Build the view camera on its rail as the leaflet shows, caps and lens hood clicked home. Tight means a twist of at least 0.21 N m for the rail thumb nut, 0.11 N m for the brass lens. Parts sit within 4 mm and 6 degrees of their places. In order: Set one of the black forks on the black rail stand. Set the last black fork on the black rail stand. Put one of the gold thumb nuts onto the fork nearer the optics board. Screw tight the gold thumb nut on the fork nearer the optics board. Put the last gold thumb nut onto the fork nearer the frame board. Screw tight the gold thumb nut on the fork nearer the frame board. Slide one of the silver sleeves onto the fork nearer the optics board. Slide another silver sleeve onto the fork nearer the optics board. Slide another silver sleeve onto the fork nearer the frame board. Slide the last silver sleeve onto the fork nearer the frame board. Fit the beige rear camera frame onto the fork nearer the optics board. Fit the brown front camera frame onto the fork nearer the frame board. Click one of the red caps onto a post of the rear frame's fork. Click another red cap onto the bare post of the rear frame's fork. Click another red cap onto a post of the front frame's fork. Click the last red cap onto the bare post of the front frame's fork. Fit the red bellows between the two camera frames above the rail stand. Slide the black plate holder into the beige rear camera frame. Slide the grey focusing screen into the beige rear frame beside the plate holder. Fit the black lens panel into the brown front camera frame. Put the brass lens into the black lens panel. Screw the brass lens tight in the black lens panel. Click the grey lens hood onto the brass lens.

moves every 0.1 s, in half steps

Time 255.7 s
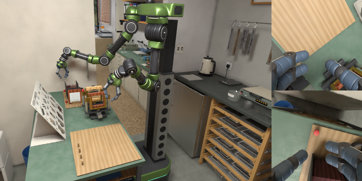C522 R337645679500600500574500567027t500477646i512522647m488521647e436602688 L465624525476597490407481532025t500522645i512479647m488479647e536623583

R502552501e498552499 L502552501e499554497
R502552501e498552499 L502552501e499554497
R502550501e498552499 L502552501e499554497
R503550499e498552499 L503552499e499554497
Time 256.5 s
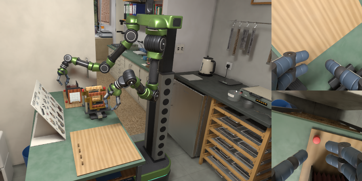C522 R337661679500600500574500567027t500477646i512522647m488521647e436620688 L465641525476597490407481532025t500522645i512479647m488479647e535641582

hold
hold
R501510498
R499522497
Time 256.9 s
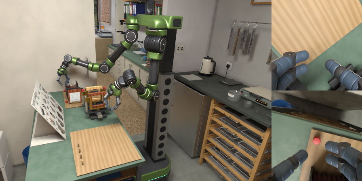C522 R337662679500600500574500567027t500477646i512522647m488521647e435621688 L465641525476597490407481532025t500522645i512479647m488479647e535641582

R499532497
R499532497
R501522498
hold
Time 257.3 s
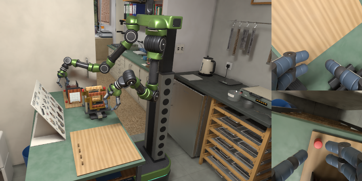C522 R337667679500600500574500567027t500477646i512522647m488521647e436621687 L465641525477597490407481532025t500522645i512479647m488479647e535641582

hold
hold
R504512502
R504526502
R504540502
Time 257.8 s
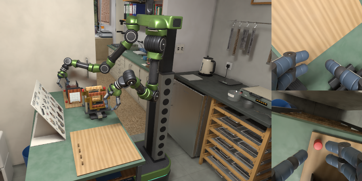C522 R337668679500600500574500567027t500477646i512522647m488521647e436621687 L465641525476597490407481532025t500522645i512479647m488479647e535641582

R504544500
R503538499
R503530499t500505500i500495500m500495500
R502518501m500494500
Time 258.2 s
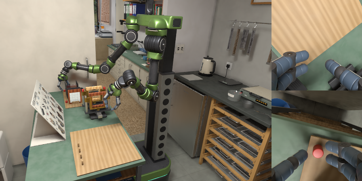C522 R337675679500600500574500567027t500477646i512522647m488521647e436621687 L465641525476597490407481532025t500522645i512479647m488479647e535641582

Rt500505500i500494500
Rt500506500i500494500m500494500
Rt500505500i500494500m500494500
Rt500506500i500494500m500494500
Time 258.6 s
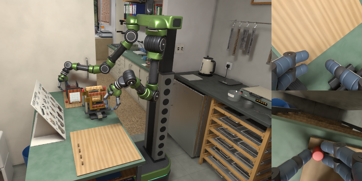C522 R337677679500600500574500567012t500485646i512514647m488514647e436622687 L465641525476597490407481532025t500522645i512479647m488479647e535641582

Rt500501500i500494500m500499500
Ri500494500m500499499
Rt500504498i500498499m500496498
Rt500508497i500497498m500493497
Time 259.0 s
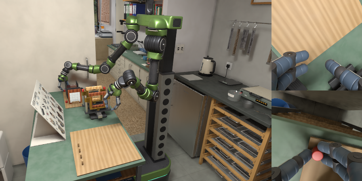C522 R337677679500600500574500567010t500485646i512510648m488513647e436622687 L465641525476597490407481532025t500522645i512479647m488479647e535641582

Rm500493498
Rt500508497i500496498m500493498
R503496499m500492498
R503484499
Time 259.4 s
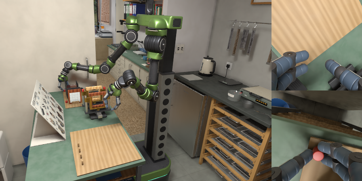C522 R337677679500600500574500567008t500487645i512510647m488513647e436622687 L465641525476597490407481532025t500522645i512479647m488479647e535641582

R503466499
R504434495501498503500
R506402490
R515374474502494501500
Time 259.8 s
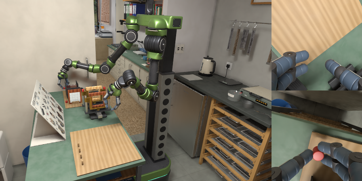C522 R337668678499600500574500568008t500487645i512510647m488513648e437622687 L465641525477597490407481532025t500522645i512479647m488479647e535641582

R522358455501490498500i500495498m500492497
R532360431501484498500t500508497m500491497
R540368413502480496500t500509496i500494497m500490496
R549382395503474497500
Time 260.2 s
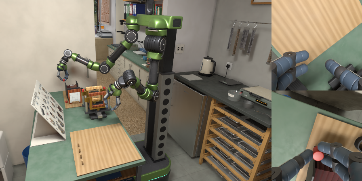C522 R342645668499600501568500573007t500487645i512510646m488513648e435620683 L465641525477597490407481532025t500522645i512479647m488479647e535642582

R554394382503470497500
R559412371503466499500t500509497
R562424363501462498500
R566436358501460498500
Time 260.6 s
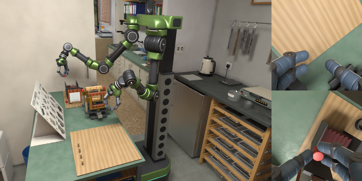C522 R351629647499600503553498585007t500487645i512510646m488512647e433618674 L465641525477597490407481532025t500522645i512479647m488479647e535642582

R570444358501458498500
R575456358501456498500
R579462359501454498500
R583470359501454498500
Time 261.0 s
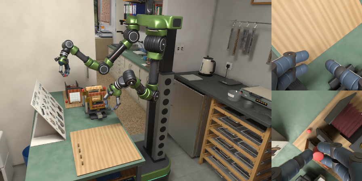C522 R363621623499600504530497595007t500487645i512510646m488512647e434616662 L465641525477597490407481532025t500522645i512479647m488479647e535642582

R589476361501452498500
R592482363501452498500
R595486366498452499500
R600494370498452499500
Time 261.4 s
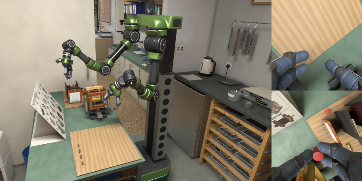C522 R378618599498600504502496600007t500487645i512510646m488512647e438614650 L465641525476597490407481532025t500522645i512479647m488479647e535641582

R605500374498452499500
R610506376496450498500
R613512382497452497500
R617522388497452497500
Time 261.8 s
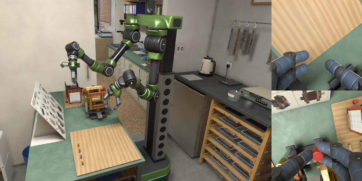C522 R396619578498600503473497596007t500487645i512510646m488512647e444613640 L465641525476597490407481532025t500522645i512479647m488479647e535641582

R616532394497454497500
R608544408497460497500
R593552425494466498500
R564552453496478498500
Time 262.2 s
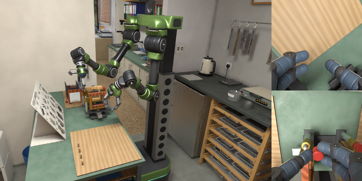C522 R415625561499600502451498587007t500487645i512510646m488512647e453614633 L465641525476597490407481532025t500522645i512479647m488479647e535641582

R536544476496488498500
R516528492
R504514500498498499500i500495499m500490496
hold
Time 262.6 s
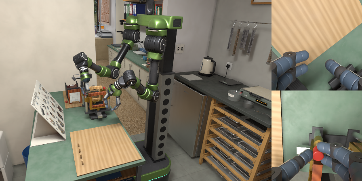C522 R419632557499600500446499584007t500487645i512510646m488512647e456616633 L465641525476597490407481532025t500522645i512479647m488479647e535641582

hold
hold
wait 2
R502498505
R502496505
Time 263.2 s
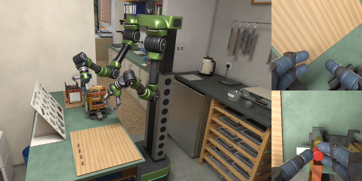C522 R419632557499600500446500584007t500487645i512510647m488512647e456616633 L465641525476597490407481532025t500522645i512479647m488479647e535641582

hold
hold
hold
R497504503501500498500
R494510504
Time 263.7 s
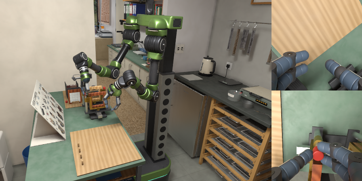C522 R419632557500600500446500584007t500487645i512510647m488512647e456616633 L465641525476597490407481532025t500522645i512479647m488479647e535641582

R494516504
R498518504
R501518503
R501514503
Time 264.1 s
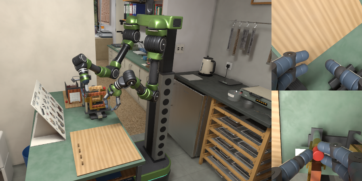C522 R418635557500600501446500584007t500487645i512510647m488512647e456616634 L465641525476597490407481532025t500522645i512479647m488479647e535641582

R501508503
hold
hold
hold
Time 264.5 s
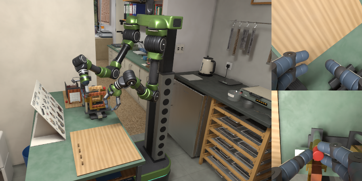C522 R418636557500600501446500584007t500487645i512510647m488512647e456617634 L465641525476597490407481532025t500522645i512479647m488479647e535641582

R501506503t500514494i500491496m500486494
R501512503t500517493i500489495m500483493
R501516503i500488495
R501516503t500517493
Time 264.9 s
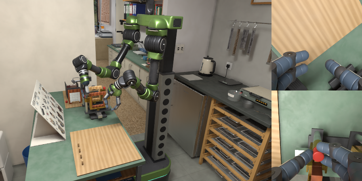C522 R418637557500600500446500584005t500487645i512508646m488512647e456617635 L465641525476597490407481532025t500522645i512479647m488479647e535641582

R500508504i500490496m500483493
R500500504
R500494504
R500492504
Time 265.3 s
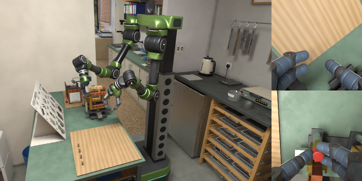C522 R418636557500600501446500584006t500487645i512508646m488512647e456617634 L465642525476597490407481532025t500522645i512479647m488479647e535642582

R500492504
R500492504500500500500
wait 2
Rt500513495i500492497m500488495
Rt500505498i500497499m500496498
Rt500499500i500501500m500501500
Rt500498500i500502500m500502500
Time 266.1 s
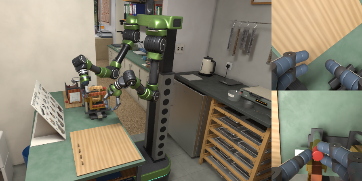C522 R418636557500600501446499584008t500485646i512509647m488512647e456617634 L465641525476597490407481532025t500522645i512479647m488479647e535642582

Rt500497500i500503500m500503500
Rt500497500i500504500m500504500
Rt500493499i500510499m500508499
Rt500495500i500509500m500506500
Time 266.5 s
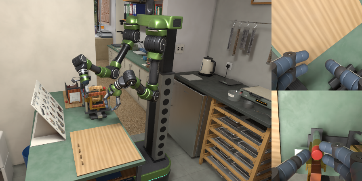C522 R418635558500600501446500584017t500481646i512514646m488517647e456616634 L465641525476597490407481532025t500522645i512479647m488479647e535641582

hold
Rt500499500m500501500
R501496503t500501500
R501484503
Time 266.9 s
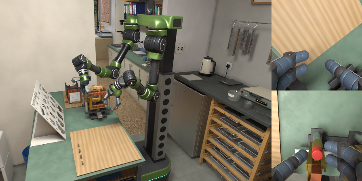C522 R418636557500600501446499584025t500478646i512520647m488520647e456616634 L465641525476597490407481532025t500522645i512479647m488479647e535641582

R499468502
R490450503500496506500
R474436505496490516500
R442434509494478532500
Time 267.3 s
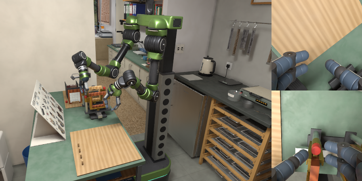C522 R416629557497600500444498583024t500479646i512520647m488520647e454614632 L465641525476597490407481532025t500522645i512479647m488479647e535641582

R410436513491468548500t500498500i500502500m500502500
R390444516493460560500
R383448517495456565500
R385452518500452565500
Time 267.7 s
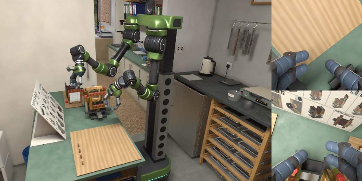C522 R399619559467594492431482570027t500477646i512522647m488522647e450611632 L465641525476597490407481532025t500522645i512479647m488479647e535641582

R391454518504450564500
R397454519507448563500
R403456521511446563500
R411458522516446561500
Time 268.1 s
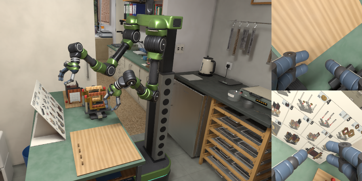C522 R380611561439577480425453547028t500477646i512522647m488522647e447610633 L465641525476597490407481532025t500522645i512479647m488479647e535641582

R417462523522446558500
R426466524526444554500
R434472525529444551500
R440478525532442548500
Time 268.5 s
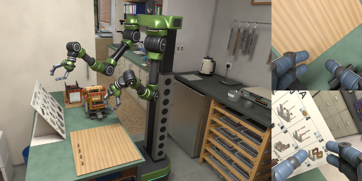C522 R366605565426558467435426515028t500477646i512522647m488522647e445610635 L465641525476597490407481532025t500522645i512479647m488479647e535641582

R448486527538442544500
R454494529542442541500
R461504532546442536500
R466514536548442530500
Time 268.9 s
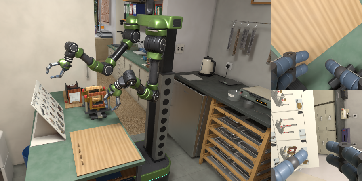C522 R358603568426550455453414481028t500477646i512522647m488522647e443610638 L465641525476597490407481532025t500522645i512479647m488479647e535641582

R471524540552442525500
R477534547555442520500
R481542553556444516500
R485550559558444511500
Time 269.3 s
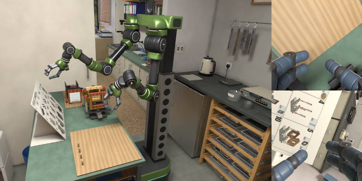C522 R353608574435554447479420444028t500477646i512522647m488522647e441611641 L465641525476597490407481532025t500522645i512479647m488479647e535641582

R490560563561446505500
R493568571562446497500
R495576576561448492500
R499582584562450486500
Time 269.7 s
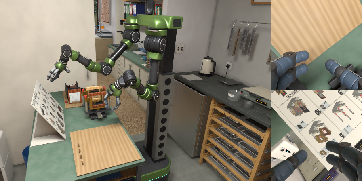C522 R351620587453574452507448415028t500477646i512522647m488522647e439611644 L465641525476597490407481532025t500522645i512479647m488479647e535641582

R503590590561452482500
R509600596562454475500
R514610598560456470500
R520620594555462466500
